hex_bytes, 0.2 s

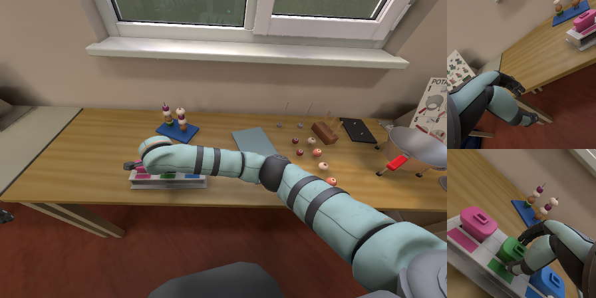R -180 468 322, -15 99 0, -6 -1 100, 45, tips 13 10 104, 17 68 105, 4 67 105. L -494 419 90, 13 99 5, 31 1 -95, 45, tips 13 -10 104, 18 -68 105, 4 -68 105. Base. Head -12 40. Camera 551, 3 76 64, 100 -4 0

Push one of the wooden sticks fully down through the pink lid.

7C88077597F88198387E480980D8008008007F3800800800800800800800800800700800800800800800800800800800800800800800800
